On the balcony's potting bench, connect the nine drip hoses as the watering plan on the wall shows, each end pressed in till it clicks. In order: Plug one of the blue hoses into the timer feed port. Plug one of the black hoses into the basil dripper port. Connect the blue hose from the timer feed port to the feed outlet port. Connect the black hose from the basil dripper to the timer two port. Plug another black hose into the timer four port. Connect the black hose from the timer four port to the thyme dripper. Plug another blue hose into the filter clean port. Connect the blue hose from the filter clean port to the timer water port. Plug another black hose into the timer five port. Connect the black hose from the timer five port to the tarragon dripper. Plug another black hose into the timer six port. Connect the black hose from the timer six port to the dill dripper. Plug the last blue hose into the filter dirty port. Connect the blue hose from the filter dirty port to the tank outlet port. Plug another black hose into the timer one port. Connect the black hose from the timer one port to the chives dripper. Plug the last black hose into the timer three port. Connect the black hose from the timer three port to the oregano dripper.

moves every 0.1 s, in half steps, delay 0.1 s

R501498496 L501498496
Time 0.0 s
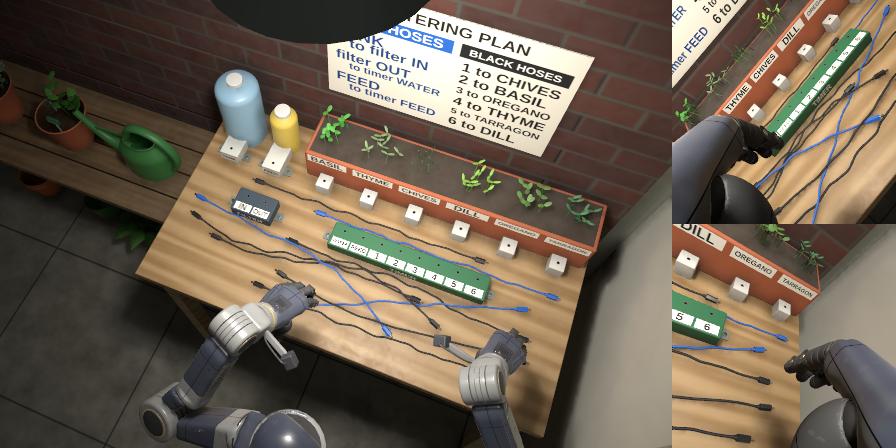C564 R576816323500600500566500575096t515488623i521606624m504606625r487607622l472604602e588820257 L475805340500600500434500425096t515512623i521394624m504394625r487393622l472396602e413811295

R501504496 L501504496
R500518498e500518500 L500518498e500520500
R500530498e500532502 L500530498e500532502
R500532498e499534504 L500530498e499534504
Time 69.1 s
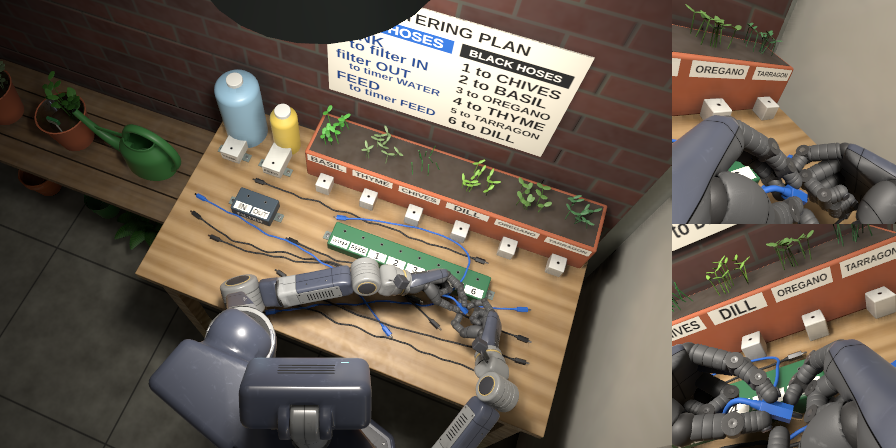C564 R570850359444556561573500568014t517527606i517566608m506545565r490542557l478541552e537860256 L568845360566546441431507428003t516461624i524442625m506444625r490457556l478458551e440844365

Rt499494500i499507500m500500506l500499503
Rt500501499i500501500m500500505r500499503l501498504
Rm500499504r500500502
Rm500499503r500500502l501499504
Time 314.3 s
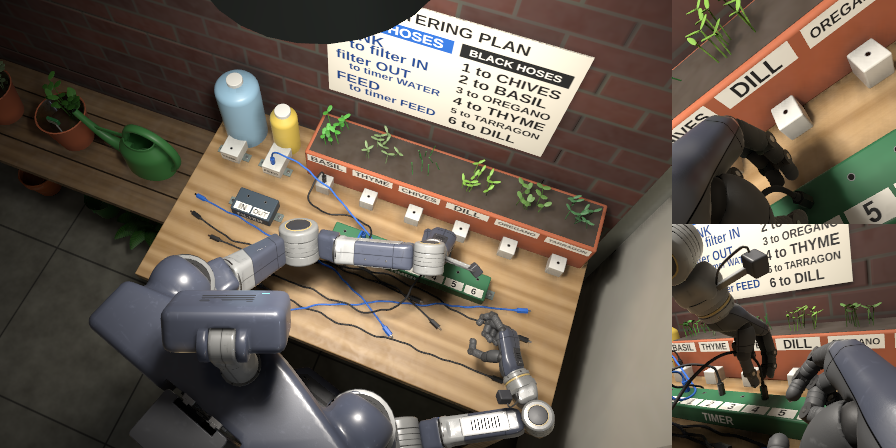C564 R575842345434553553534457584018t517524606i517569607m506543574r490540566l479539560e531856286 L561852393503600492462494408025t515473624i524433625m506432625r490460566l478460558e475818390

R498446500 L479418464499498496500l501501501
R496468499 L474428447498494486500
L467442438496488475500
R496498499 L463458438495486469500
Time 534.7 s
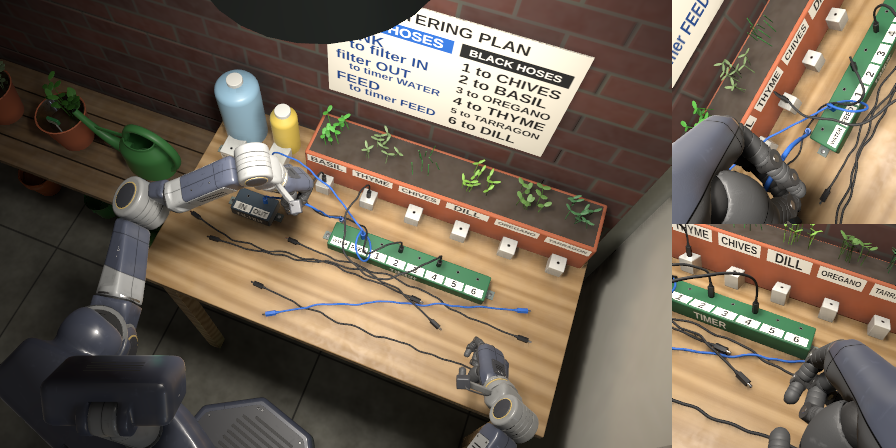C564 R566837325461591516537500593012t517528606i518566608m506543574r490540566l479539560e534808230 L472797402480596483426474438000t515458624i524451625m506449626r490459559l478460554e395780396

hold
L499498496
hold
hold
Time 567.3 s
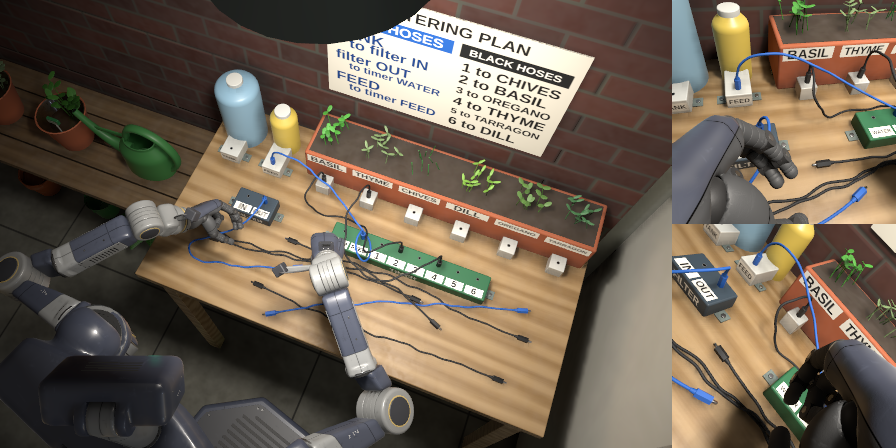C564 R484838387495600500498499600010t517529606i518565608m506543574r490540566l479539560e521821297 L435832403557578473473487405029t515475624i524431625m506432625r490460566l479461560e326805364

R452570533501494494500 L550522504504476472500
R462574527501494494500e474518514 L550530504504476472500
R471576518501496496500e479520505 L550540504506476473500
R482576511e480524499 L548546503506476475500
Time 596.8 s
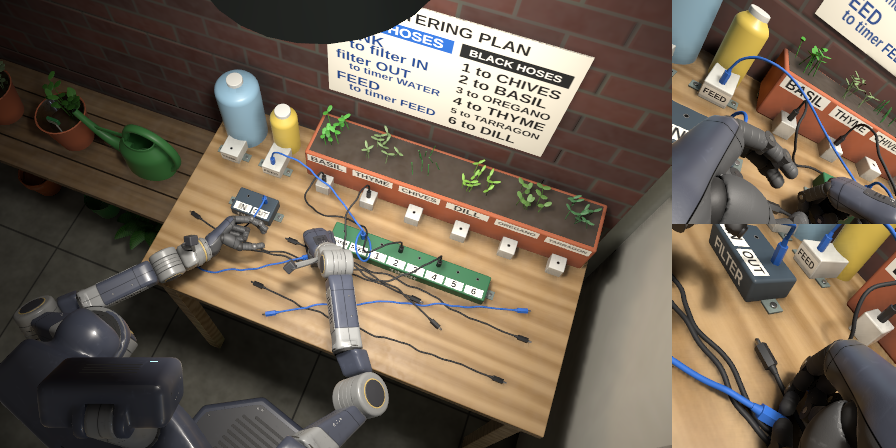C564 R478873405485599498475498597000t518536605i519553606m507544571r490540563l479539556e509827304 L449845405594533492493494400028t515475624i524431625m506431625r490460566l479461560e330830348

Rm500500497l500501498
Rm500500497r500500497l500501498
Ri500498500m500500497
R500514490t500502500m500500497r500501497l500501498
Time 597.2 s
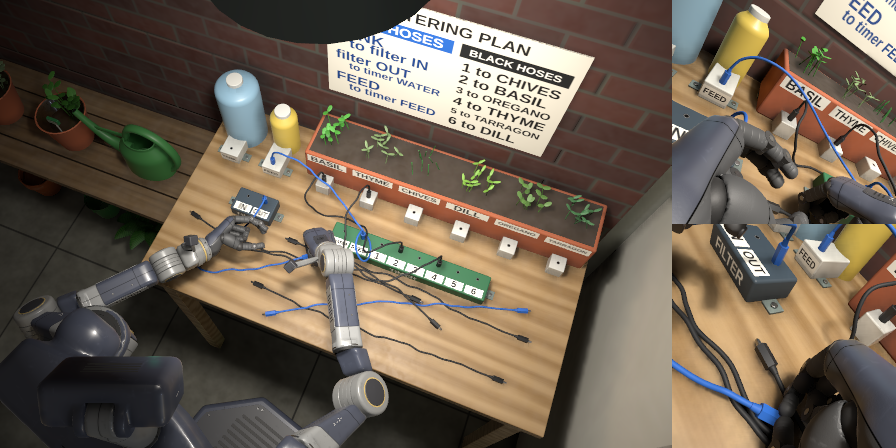C564 R478873405485599498475498597000t518537605i519551606m507544567r490540560l479540554e509827305 L449845405594533492493494400028t515475624i524431625m506431625r490460566l479461560e330830347

R500498490
R498484488495504503500t500503499i500498500m500501498
R491478478498510498500r499501499l500501499
R485482467501514492500t500503499
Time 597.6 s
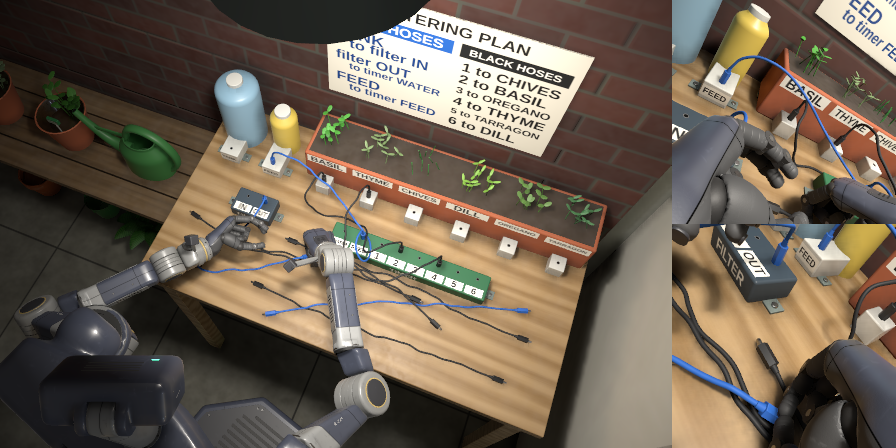C564 R478871403485599496477501597000t517538605i519550607m507544565r490541558l479541552e509827304 L449845406594533491493494400028t515475624i524431625m506431625r490460566l479461560e330830347

R482492461502516490500i501498499
R482498461502518490500t501503499
R488500472501514492500
Ri500497499
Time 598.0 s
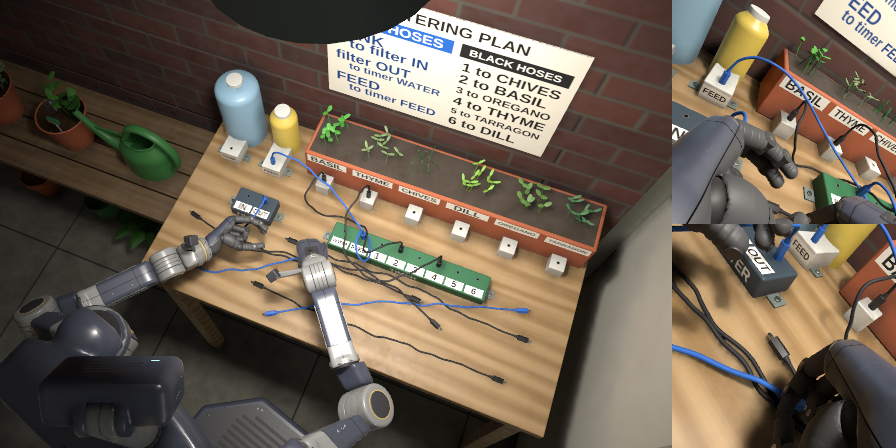C564 R474870395492600499489500599000t517539605i520550607m507545564r490542557l478542552e511830299 L449845405594533492493494400028t515475624i524431625m506431625r490460566l479461560e330829347

R498500498498500500500t500501500i499499500m500500501r500500501l500499501
Rm500499502r500500502l501499502
R500498498m500499503
Rt500502499i500498499r500500502
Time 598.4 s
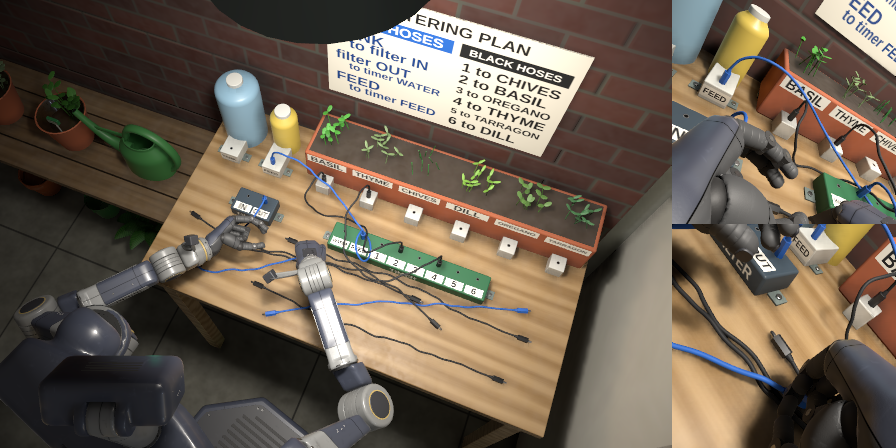C564 R474870395492600498490501600000t517538606i519550607m507544566r490542559l478541553e511831298 L449845405594533492493494400028t515475624i524431625m506431625r490460566l479461560e330829347

Rl500500501
Le508514489
Le513526482
Le515528480
R498496498i500500499m499500501r500499501 L496498497501502504500t500502500i500499500m500499500e505510493
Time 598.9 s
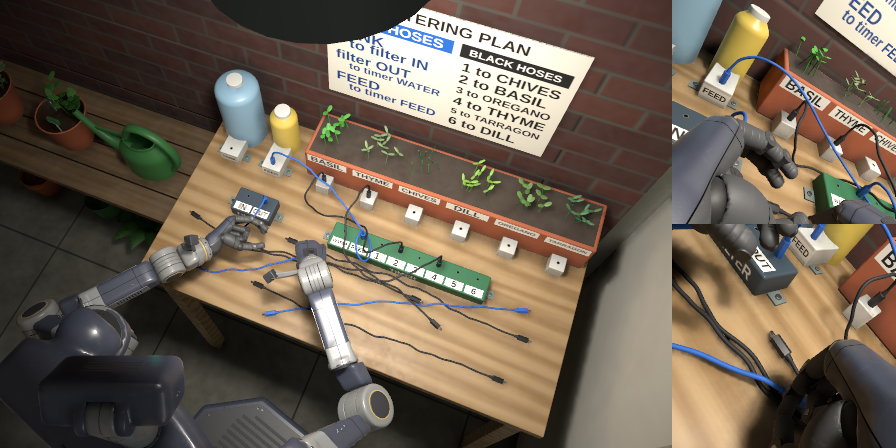C564 R474870395492600498490501600000t517538606i519550607m507544567r490542560l478541554e511831298 L449845405594533492493494400028t515475624i524431625m506431625r490460566l479461560e332834344

R498488498t500497500i499505500m499500502r500500502l501499502 L488498496500506514500e487476518
R499482496t500493501i498512501m500500505r500500502l501498503 L479500495500510524500
R500480498t500490502i498513500m500500505r500500502l501499503 L474502496502512529500m500499500
R500478498i499510500m500500505r500500502l500499502 L472502496501514531500
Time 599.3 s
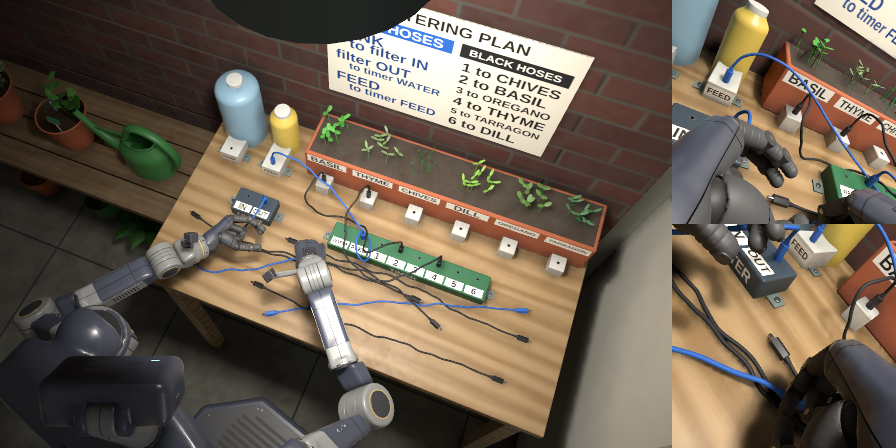C564 R474868395492600498490501600000t517536606i519555607m506544570r490542562l479539556e512830299 L446845405590543488489493401031t515476624i524431625m506431625r490460566l479461560e329828348

R501478496t500496500m500500502r500500502l500500502 L473500494499516532500
R501478496t500499499m500500501r500500502 L473500494499514532500
R501478496 L472500496501514533500
R499476496500500502500r500499501 L474500496501514533500
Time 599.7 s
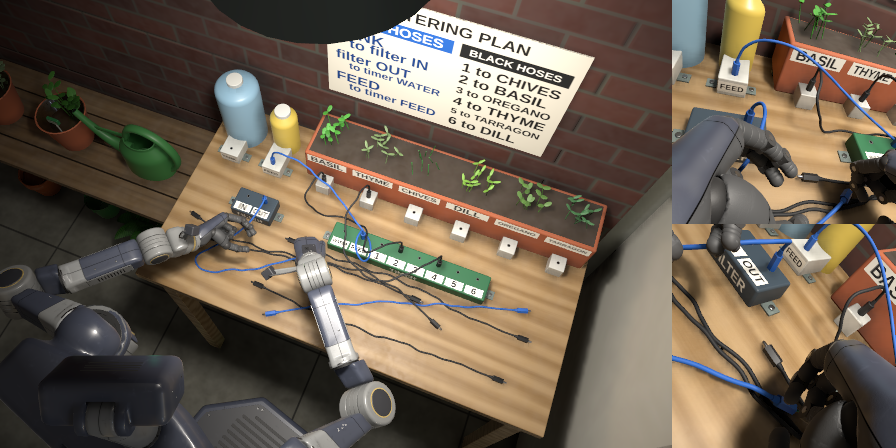C564 R474863395492600498490501600011t517529607i518565607m506543574r490541565l479539559e512829300 L439847404575563478481489402031t515476624i524431625m506430625r490460566l479461560e323807359

R499474496r500499501 L475502494501514533500e510414538
R499474494501502504500 L473504494501514533500
R499476492 L473502494501514533500
R498474490499502504500e500498500 L475502494501514533500e519458523
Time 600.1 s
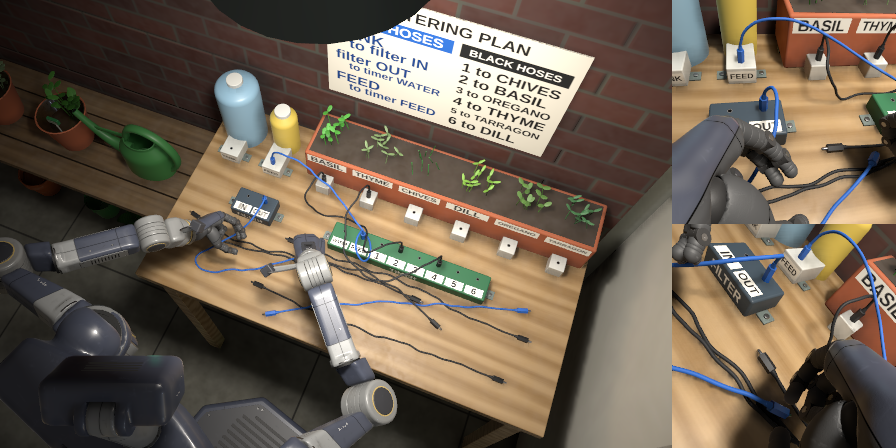C564 R474858394490600498491501600011t517529606i518565607m506543574r490540566l479539559e513827300 L432848403554579472474484405031t515476624i524431625m506430625r490460566l479461560e324789366

R496472489499502506500e506490501 L475502494499516532500
R495474491501502508500 L475504494499516532500
R497474491501502506500 L475506494501514533500
R498474490499502506500 L475510492501514533500
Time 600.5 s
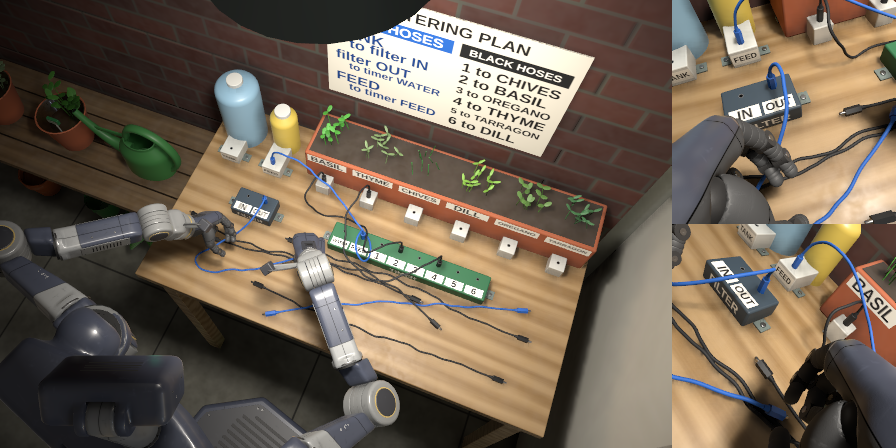C564 R473853393486599499492500600011t517529606i518565607m506543574r490540566l479539559e514826300 L425850402529589466468476408031t515476624i524431625m506430625r490460566l479461560e329779371

R496474489499502506500 L477520490501514531500
R495476491501502506500 L477530488500512528500
R497480491501502504500 L477536488500512528500
R499482492499502504500 L479536489502510527500
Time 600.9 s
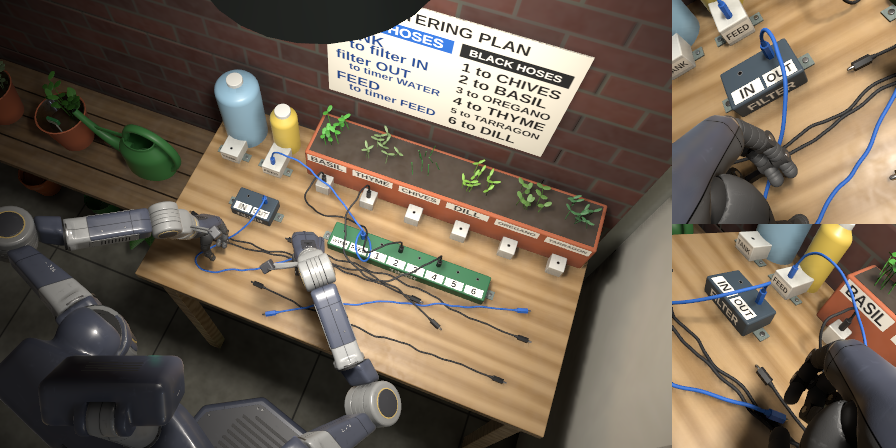C564 R472847391482598499494500600011t517529606i518565607m506543574r490540566l479539559e515826300 L419854400504593465465468412031t515476624i524431625m506430625r490460566l479461560e335773376

R499486494 L483532489501508520500e533494523
R499490496500500502500 L489530492500506514500
L495528495501504508500
L499530496
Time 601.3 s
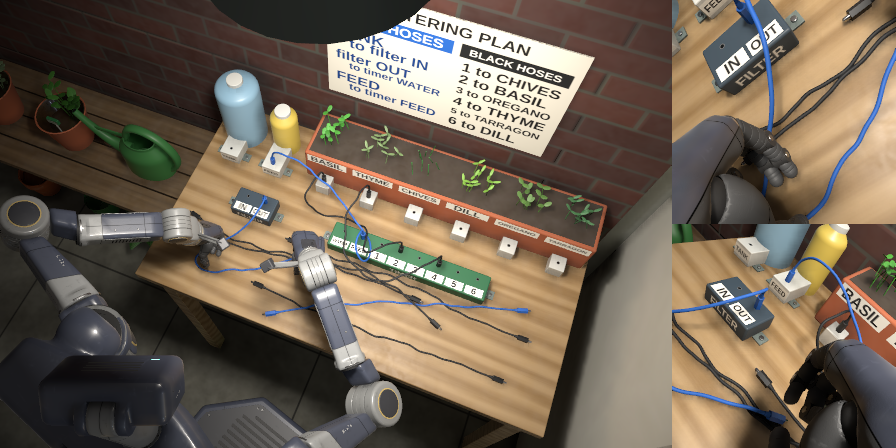C564 R471844391480598499495500600011t517529606i518565607m506543574r490540566l479539559e515825300 L415862399487593465465462414031t515476624i524431625m506430625r490460566l479461560e341772381

L500530498
L493524493
L478514485
L463504476
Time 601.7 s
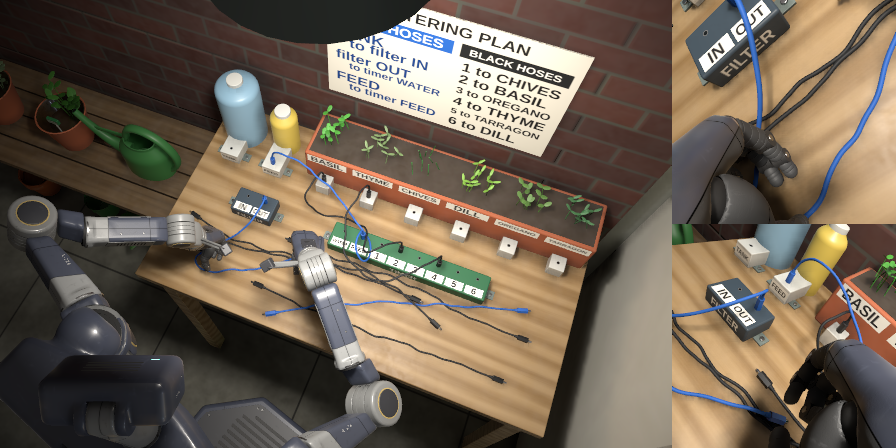C564 R471844391479598499495500600011t517529606i518565607m506543574r490540566l479539559e515825300 L414869398485592465465462414031t515476624i524431625m506430625r490460566l479461560e341776382

L452500470e462488468
L448498470i500499500e461486464
L450498470e461486462
L450500472e462486460
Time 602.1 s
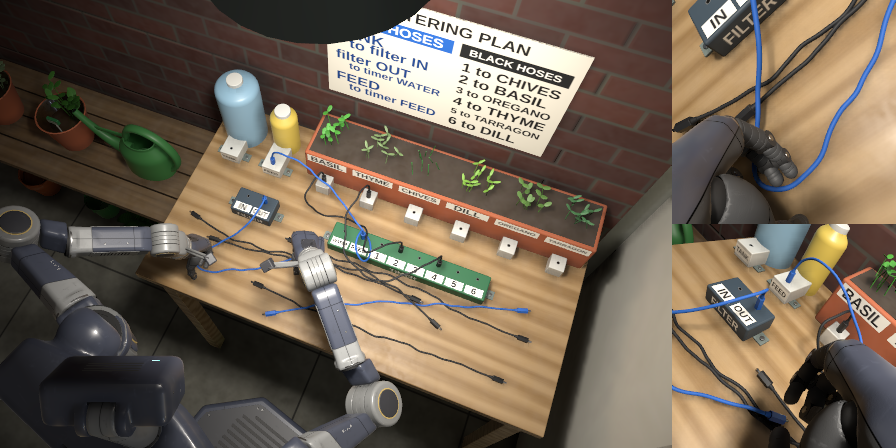C564 R471844390479598499495500600011t517529606i518565607m506543574r490540566l479539559e515825300 L404869393486593465465462414031t515476624i524431625m506430625r490460566l479461560e333775375

L450500470e466484458
L448500468e466482454
L448500470m500501500
L461498476m499503500
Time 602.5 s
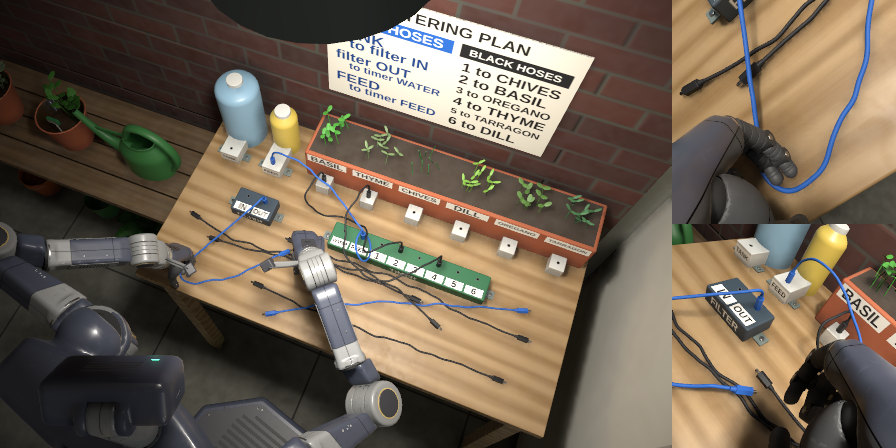C564 R471844391479598499495500600011t517529606i518565607m506543574r490540566l479539559e515825300 L393869387486593466465463414033t515476624i524430625m507428625r490460566l479461560e325771365

L489494490
L514486504m499507499
L526474514m499507499
L532454515
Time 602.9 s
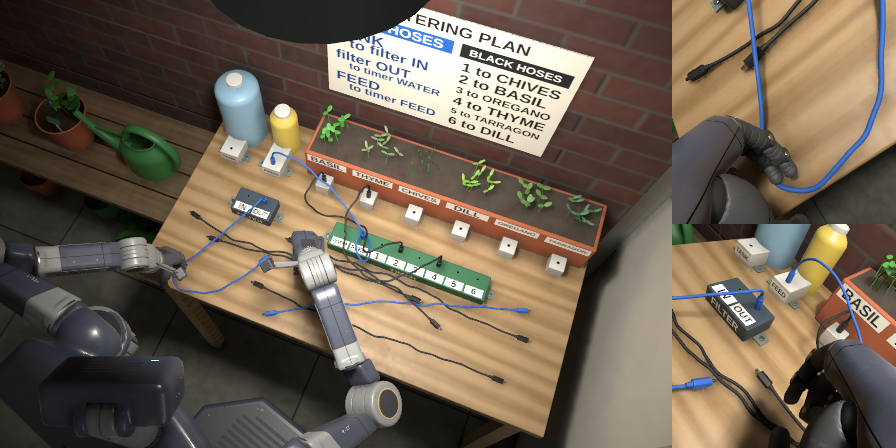C564 R471844390479598499495500600011t517529606i518565607m506543574r490540566l479539559e515825300 L390867385486593465464463414032t515476624i524430625m506428626r490460566l479461560e323769361

L536426516e511482508
L532414513m500499500e496504497
L525424510m501497500e496510499
L517448507e499510504
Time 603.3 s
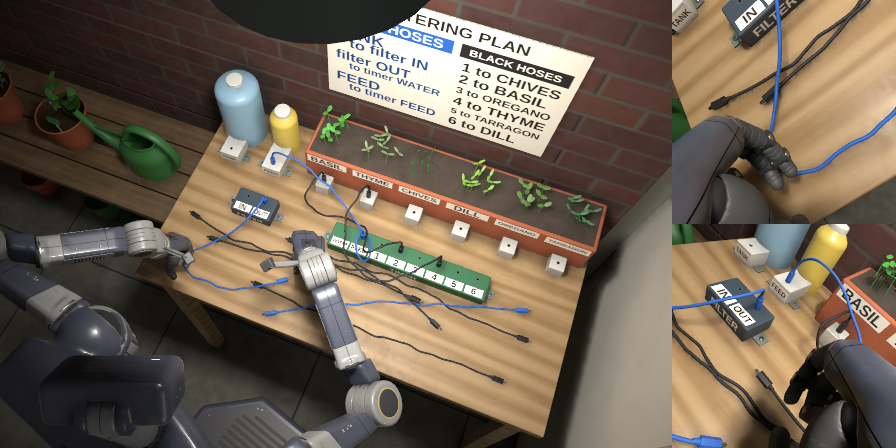C564 R471844391479598499495500600011t517529606i518565607m506543574r490540566l479539559e515825300 L397853389486593465465462414030t515476624i524430625m506433625r490460566l479461560e325766363

hold
L502494498
L500498498
hold
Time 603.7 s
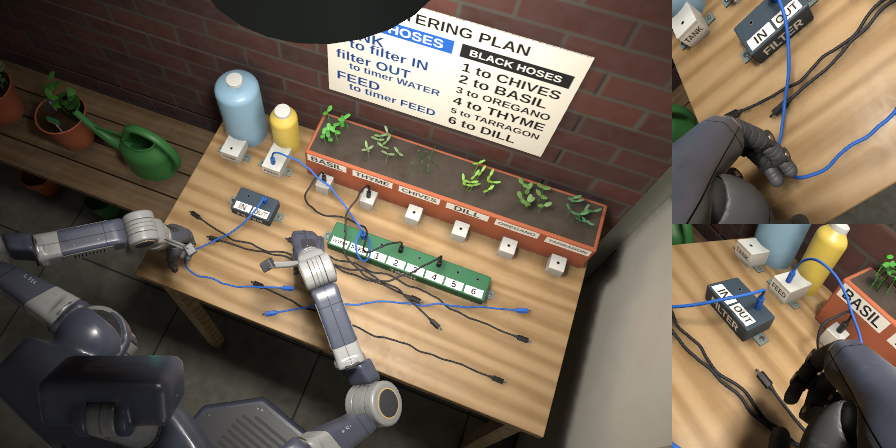C564 R471844391479598499495500600011t517529606i518565607m506543574r490540566l479539559e515825300 L399847390486593465465462414032t515476624i524430625m507430625r490460566l479461560e325767363

hold
hold
Le497522504
Le491544503
Le488550500
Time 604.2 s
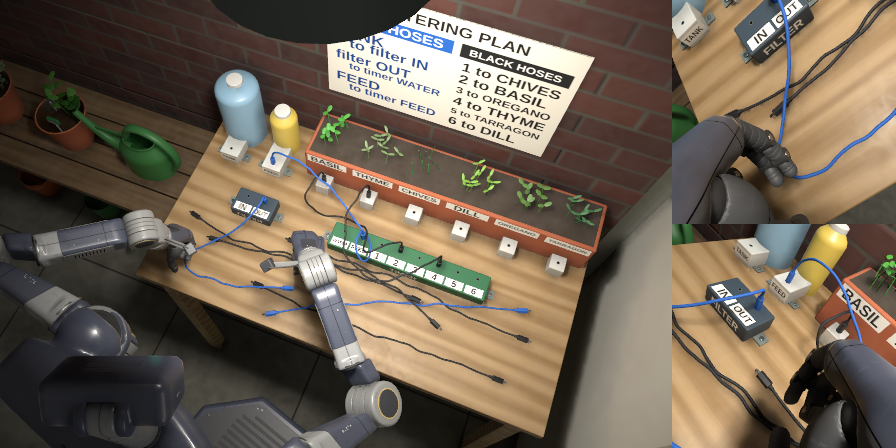C564 R471844391479598499495500600011t517529606i518565607m506543574r490540566l479539559e515825300 L400847390486593465465462414032t515476624i524430625m507430625r490460566l479461560e324769363

hold
hold
hold
hold
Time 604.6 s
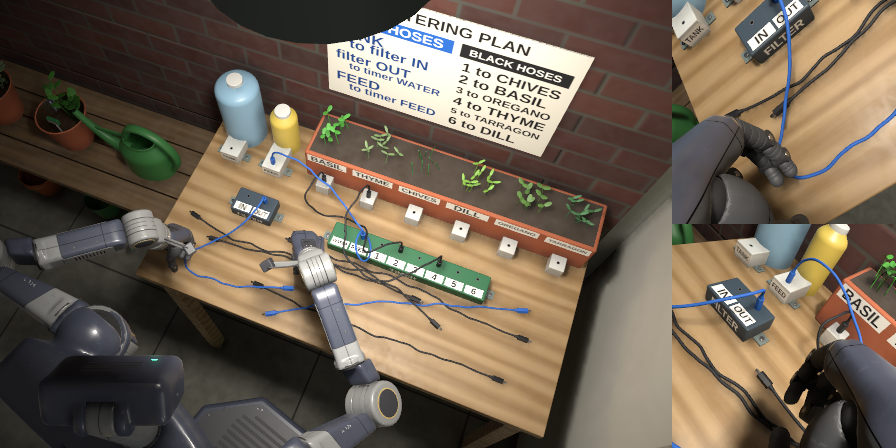C564 R471844391479598499495500600011t517529606i518565607m506543574r490540566l479539559e515825300 L399847390486593465465462414032t515476624i524430625m507430625r490460566l479461560e323775363

B501494504
B503483511
B505470520
B506459527
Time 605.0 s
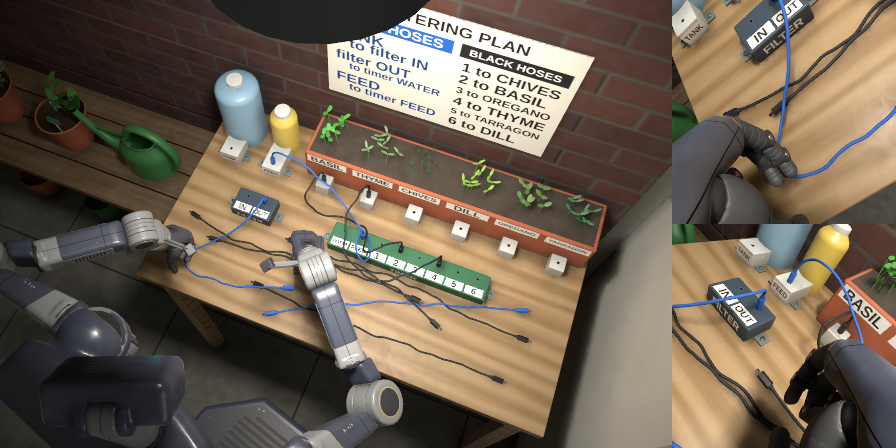C564 R472844390480598498492501600011t517529606i518565607m506543574r490540566l479539559e521825300 L400847388487593464467462414032t515476624i524430625m507430625r490460566l479461560e326775357

B508450532
R503498494 B510444536
B511440539
B511440540
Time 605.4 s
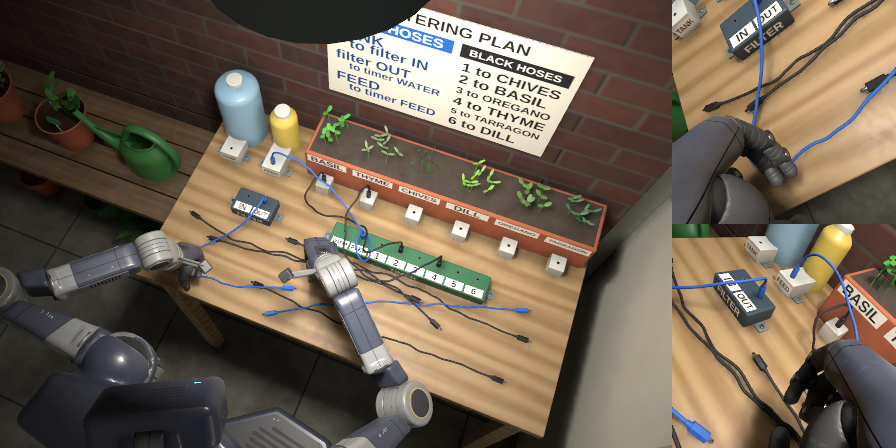C564 R482844384480598496482500598011t517529606i518565607m506543574r490540566l479539559e539825300 L410847375490593464476462411032t515476624i524430625m507430625r490460566l479461560e340775336

B510442538
B509447535
B508455530
B506465523
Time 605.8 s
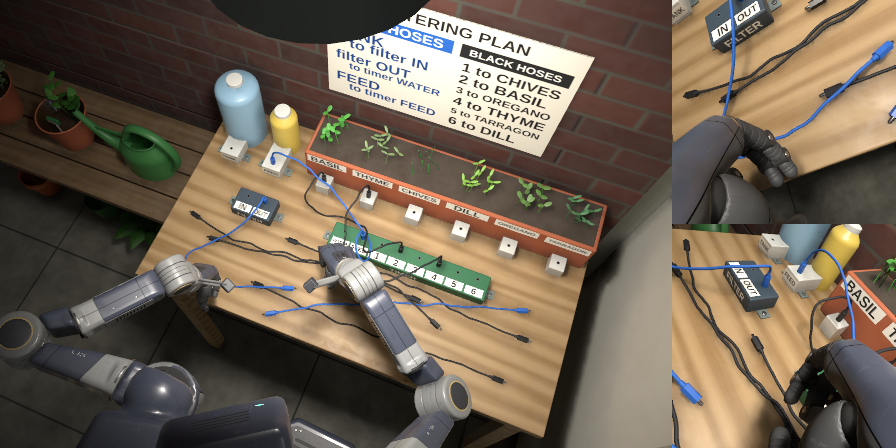C564 R490844380480598494472500596011t517529606i518565607m506543574r490540566l479539559e553825303 L420847364494593463485462409032t515476624i524430625m507430625r490460566l479461560e352775320

B504476516
B502489508
hold
hold
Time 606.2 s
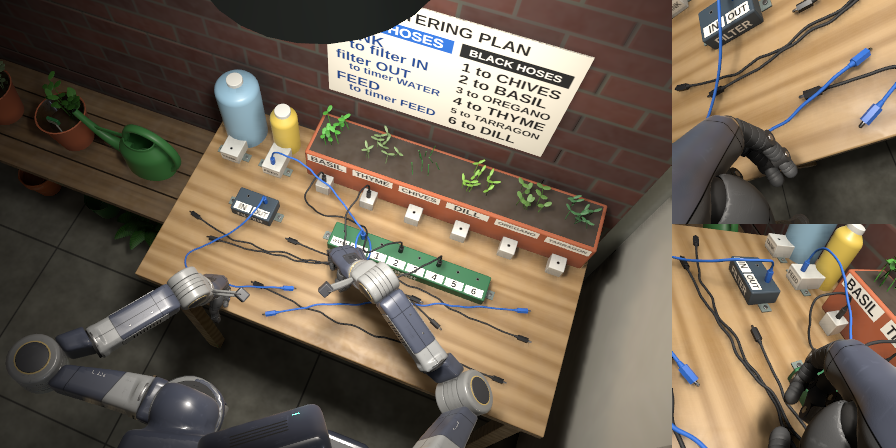C564 R495844379480598493467500594011t517529606i518565607m506543574r490540566l479539559e562825305 L426847359496593463490462408032t515476624i524430625m507430625r490460566l479461560e359775311

hold
hold
hold
hold
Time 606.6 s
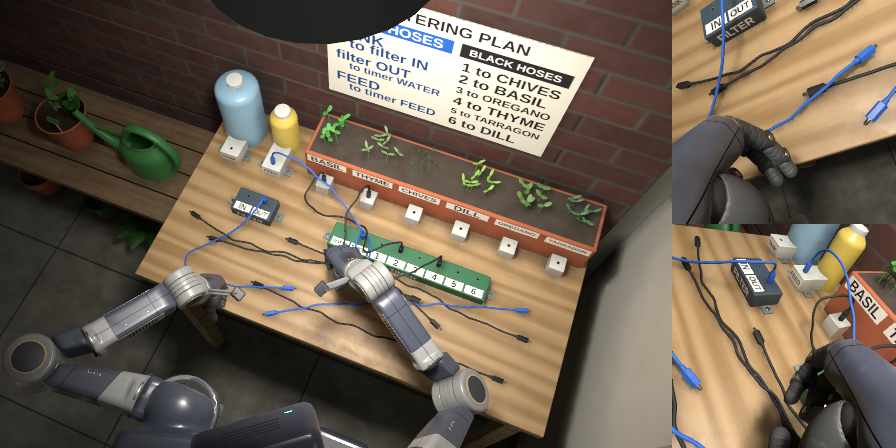C564 R494844379481598493467500594011t517529606i518565607m506543574r490540566l479539559e562825305 L425847359496593462490462408032t515476624i524430625m507430625r490460566l479461560e359775311

hold
hold
hold
R486498498500504500500 L509478507503496490500t500499500i500501500m500502500
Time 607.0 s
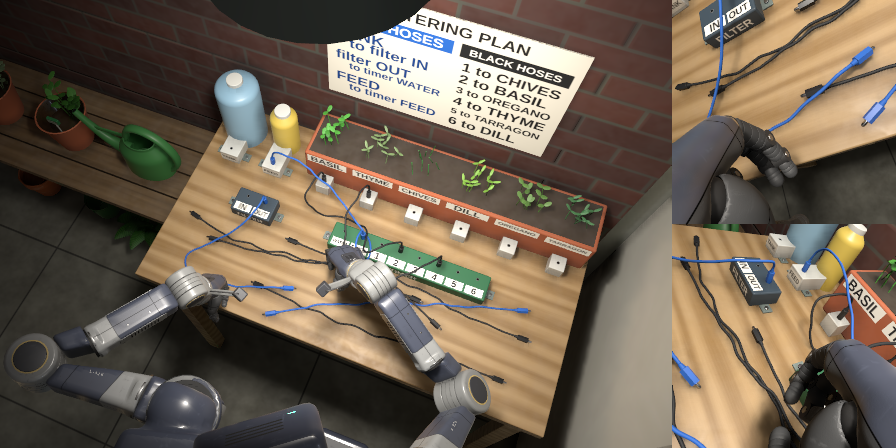C564 R494844379481598493467500595011t517529606i518565607m506543574r490540566l479539559e562825305 L425847359496593462490462408032t515476624i524430625m507430625r490460566l479461560e359775311

R472496500500508500500 L517456519505494481500t500497500l500500499
R460494500500512500500 L518448525508492473500t501494499i500503499m499503499r500500497l500500497
R451494503502514500500 L520452529509490469500t500498500i500501500m500501500r499500500l500501500
R445494502502514500500 L521462532509490467500t500501500m500499500l500500501
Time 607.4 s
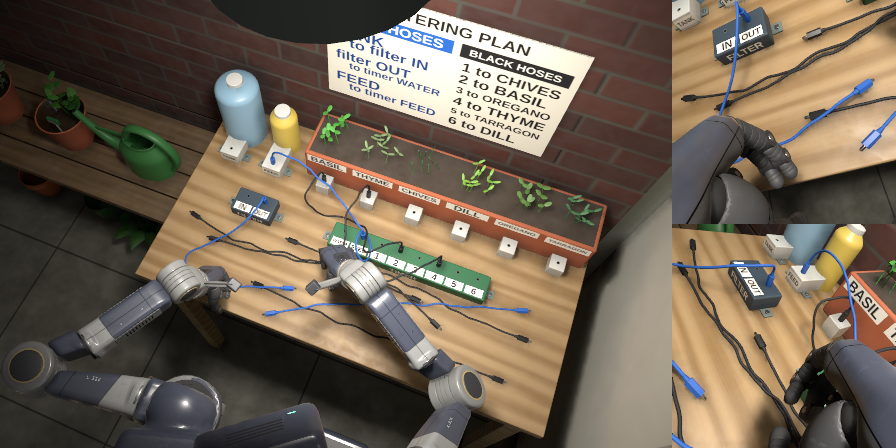C564 R489844380480598494473501596011t517529606i518565607m506543574r490540566l479539559e558824307 L429839363509594466489467406027t515474624i524431625m506432625r490460565l479461559e358777308

R443498501500516500500 L525472532509490467500r500500502e494538487
R443504501500516500500 L525484532509490467500e500540490
R447510502500514498500 L524494530509490467500
R453522501500512498500 L524498530509490467500
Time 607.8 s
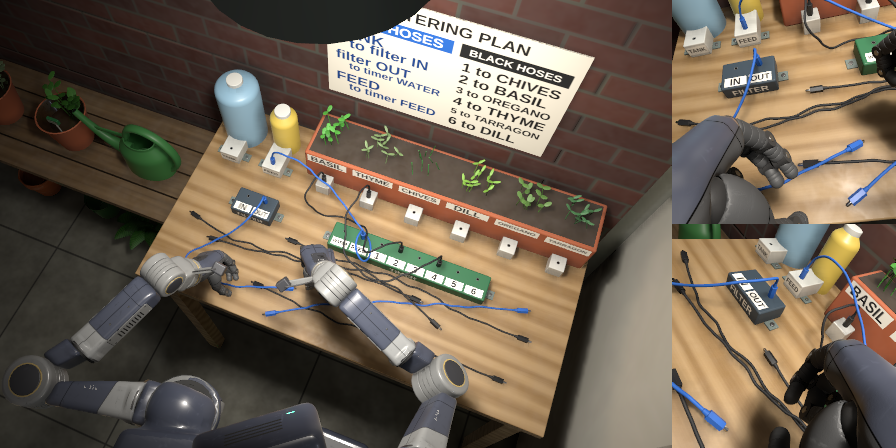C564 R476844381480598496484500599011t517529606i518565607m506543574r490540566l479539559e549823312 L434833371535590474490477403028t515474624i524432625m506431625r490460566l479461560e357785304

R462534500502512500500 L524500530509490469500
R474546500e482512497 L524502530509490469500
R486550500500504500500 L526504530509490467500
R494552497 L526510530509488467500
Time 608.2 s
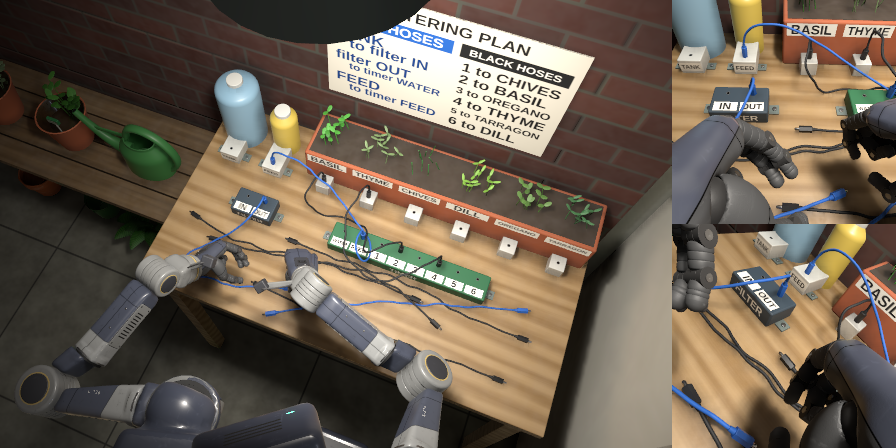C564 R467851381480598498492500600011t517529606i518565607m506543574r490540566l479539559e543824313 L440833379558580484492485401028t515475624i524432625m506431625r490460566l479461560e357798302

R496550497502502500500 L526518530509488469500e518568491
R498548498 L526532530509490469500e526574490
R499542496 L524544528509490469500e535584485
R501534496 L521550523508492473500e537578483
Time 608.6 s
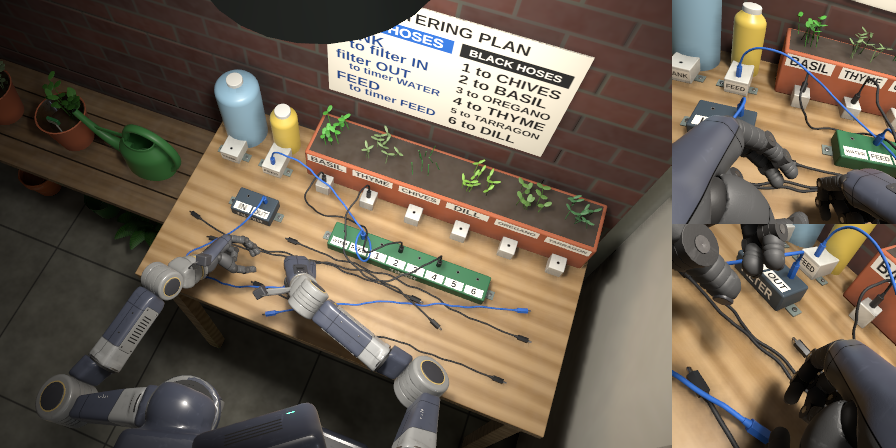C564 R466862382480598499494500600011t517529606i518565607m506543574r490540566l479539559e541828311 L447837387577564494498493400028t515475624i524432625m506431625r490460566l479461560e362814300

R502524498 L516546517507494481500
R502512498 L507526507503496490500
L502506500
hold
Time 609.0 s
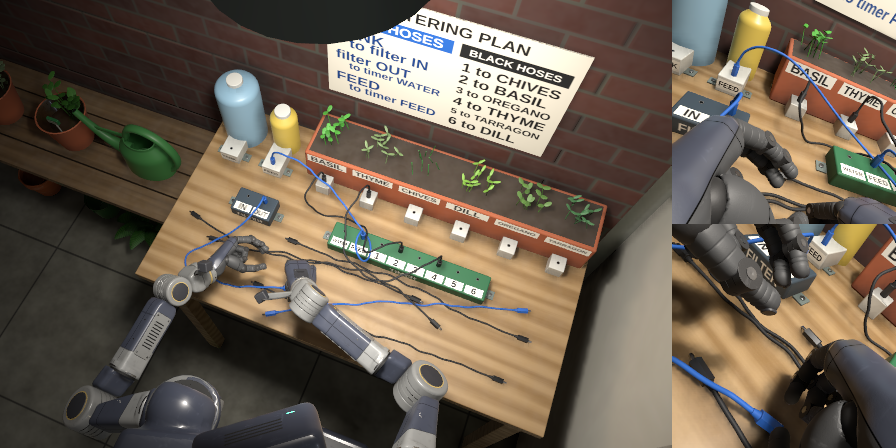C564 R466868382480598499494500600011t517529606i518565607m506543574r490540566l479539559e541830309 L450846392586551501502498400028t515475624i524432625m506431625r490460566l479461560e369828297

hold
hold
R500510498
R500522498
R500526498
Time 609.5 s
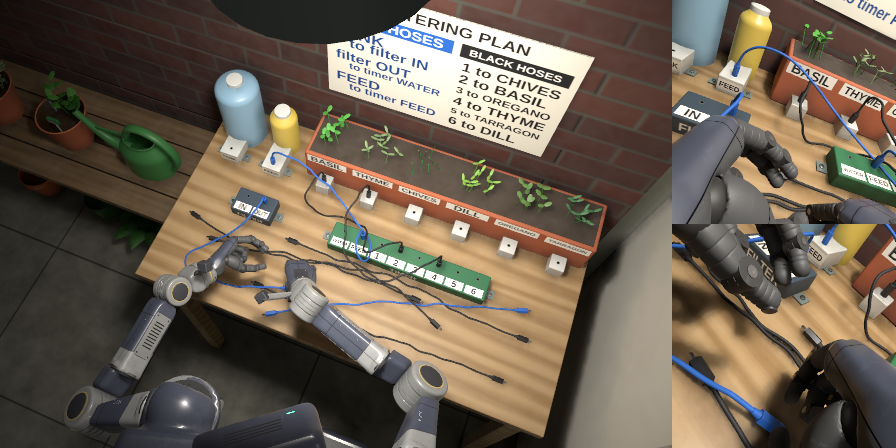C564 R466869382480598499494500600011t517529606i518565607m506543574r490540566l479539559e541831309 L450846392586552501502498400028t515475624i524432625m506431625r490460566l479461560e369827297

R500522498
R503520496
R502516498
R502510498
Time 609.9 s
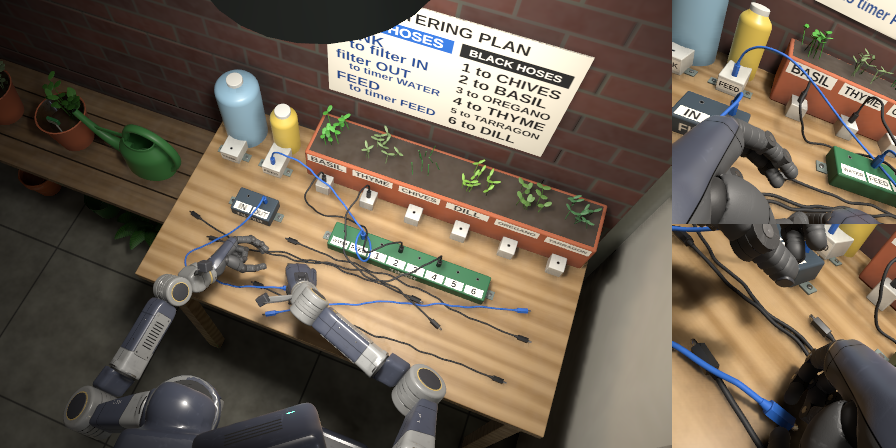C564 R466875382480598499494500600011t517529606i518565607m506543574r490540566l479539559e540833307 L450846392586552501502498400028t515475624i524432625m506431625r490460566l479461560e369827297

hold
hold
Rt500504500i500496500
Rt500505500i500495500
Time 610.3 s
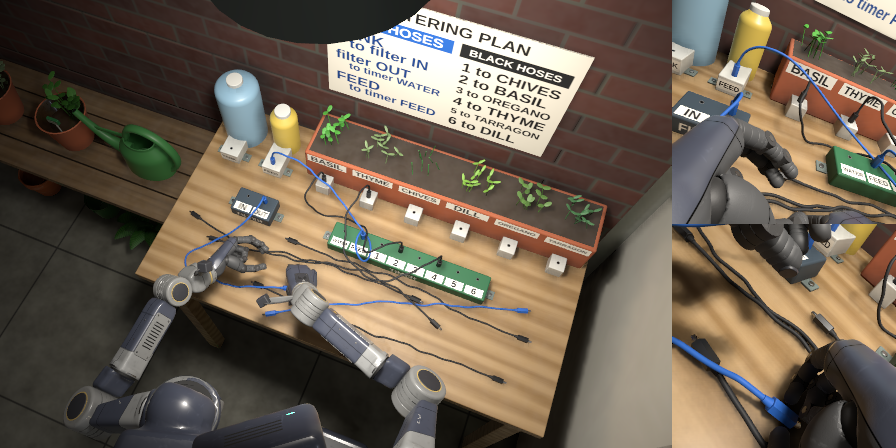C564 R466876382480598499494500600011t517529606i518565608m506543574r490540566l479539559e540833307 L450846392586552501502498400028t515475624i524432625m506431625r490460566l479461560e369827297

R500502498500500500500
Rt500499500i501495500
Ri501495500
Ri500495500
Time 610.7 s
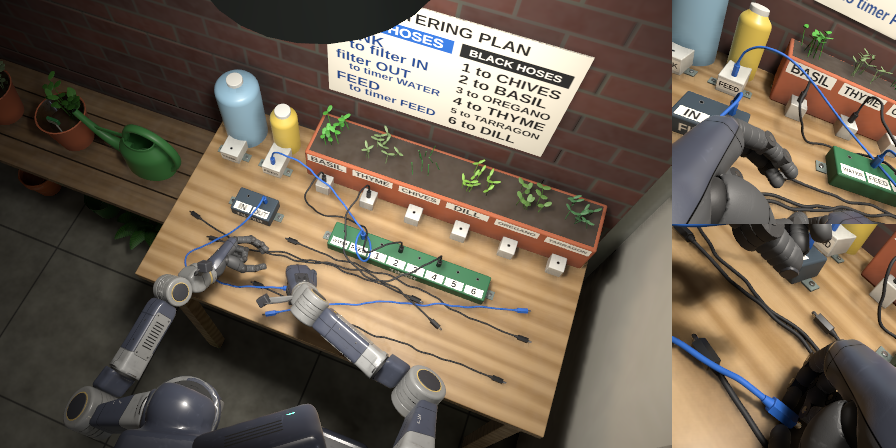C564 R466876381480598499494500600007t517530606i518559608m506543574r490540566l479539559e540833307 L450846392586552501502498400028t515475624i524432625m506431625r490460566l479461560e369827297

Ri500495500
Ri500495500
Rt500501500i500499499
Rt500504499i500497498m500500499r500500499l500500499
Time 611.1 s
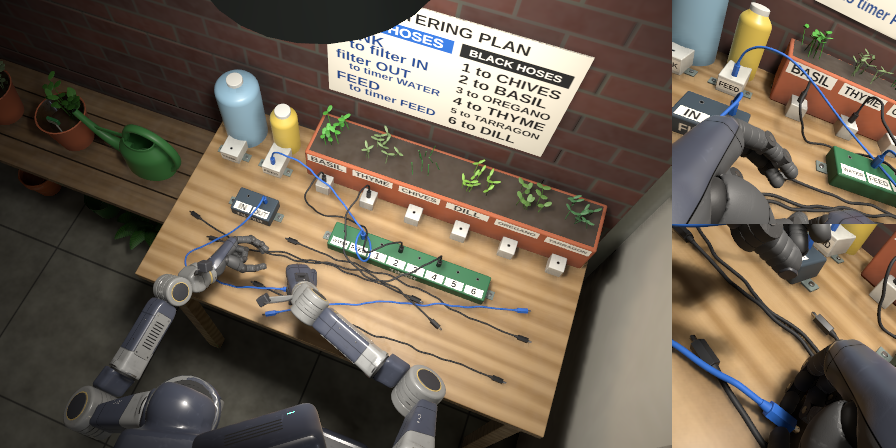C564 R466876382480598499494500600005t517529606i519555608m506543574r490540566l479539559e540833307 L450846392586552501502498400028t515475624i524432625m506431625r490460566l479461560e369827297

Rt501505499i501496498m500500497r500500497l501500497
Ri501496498
Rt500504498m500500497r500500497l501501497
Rt500504498i501495498m500500497r500500497l501500498
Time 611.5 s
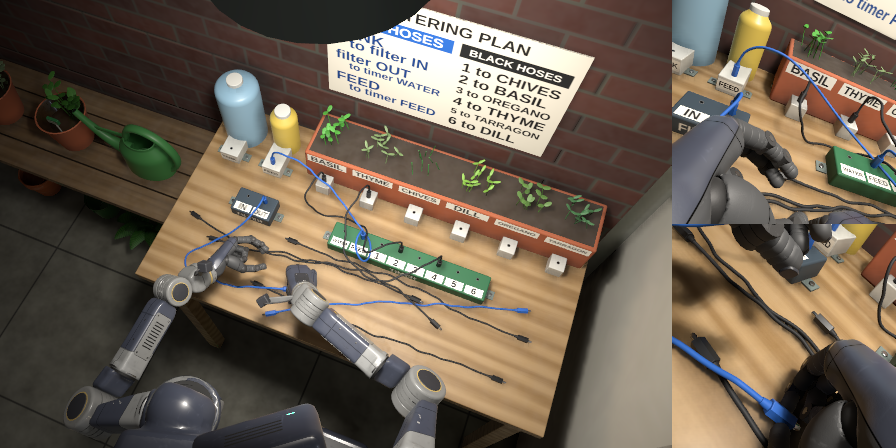C564 R466876381480598499494500600003t518532607i519555608m506543571r490540563l479539556e540833307 L450846392586552501502498400028t515475624i524432625m506431625r490460566l479461560e369827297

Rm500500497l500500498
Rm500500497r500500497l500500498
hold
R502498498t500505498i501492497m500500497r500501498l500501499 L504500499
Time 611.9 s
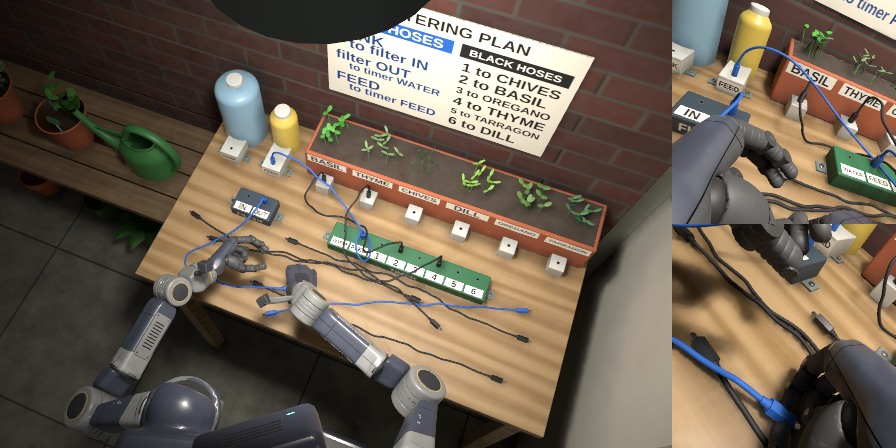C564 R466876381480598499494500600002t518533607i519556608m507544567r490540560l479539554e540833307 L450846392586552501502498400028t515475624i524432625m506431625r490460566l479461560e369827297

R502484500499500504500t500506497i501491496r500501498l500501499 L510502498
R503468505499500508500t500507496i501490495m500500497l500501499 L517504496
R508458511499500518500m500501498r500501498l500501498e518492503 L521504497
R511460518500500528500e523498495 L521502497
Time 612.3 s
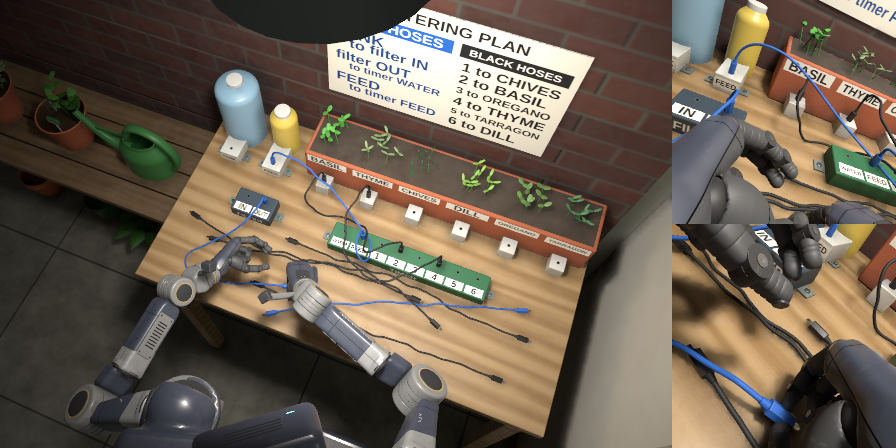C564 R466871383476597498493501600002t518533607i519555609m507544564r490541558l478541552e541832307 L452847392586552500502498400028t515475624i524432625m506431625r490460566l479461560e369828298

R513468520499500530500e520504491 L521504497
R511478520499502530500m500501499r499501499l500501499e514506490 L521504497
R509484520500502528500 L520504499
R509490518500500528500 L520504499
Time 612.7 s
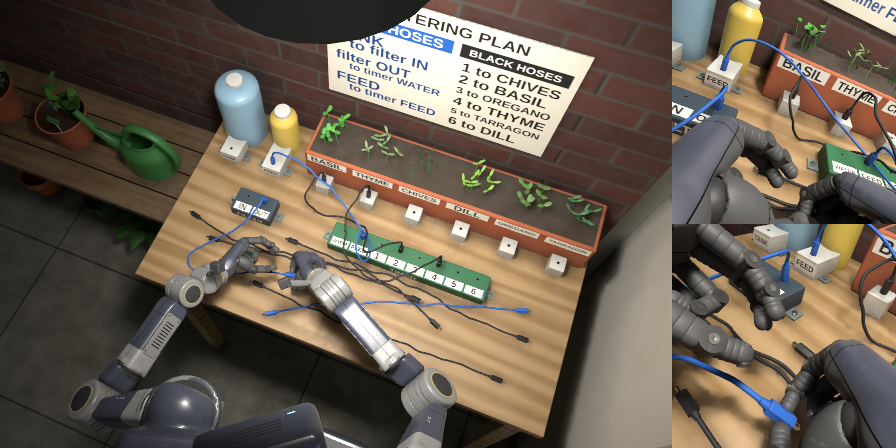C564 R467865388452588497494500600002t518533607i519555609m507545563r490542556l478542551e546833305 L457848392586552500502498400028t515475624i524432625m506431625r490460566l479461560e370828301

R510492516498500528500 L521504497
R510492516498502526500 L519504497
R508492513501502522500 L519504497
R507494509502502516500 L518504499
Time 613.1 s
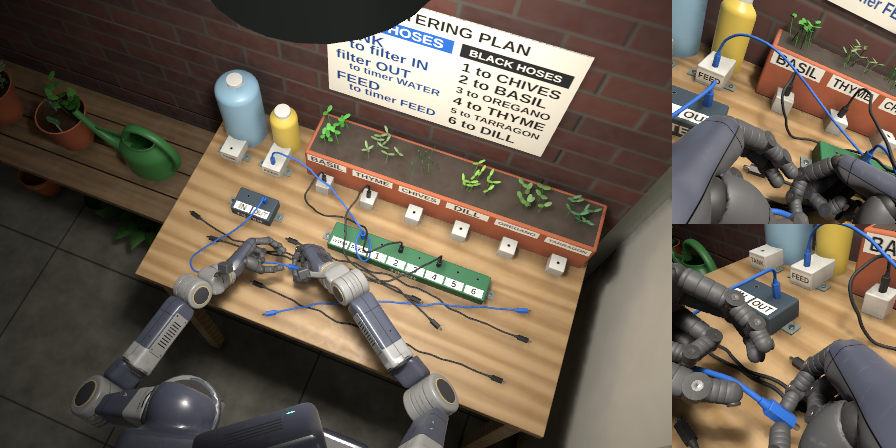C564 R468863392438578496495500600002t518533607i519555609m507545563r490542556l478542551e547835303 L461849392586551501502498400028t515475624i524432625m506431625r490460566l479461560e371829302

R505496505500500510500
R502498500499500504500
hold
hold
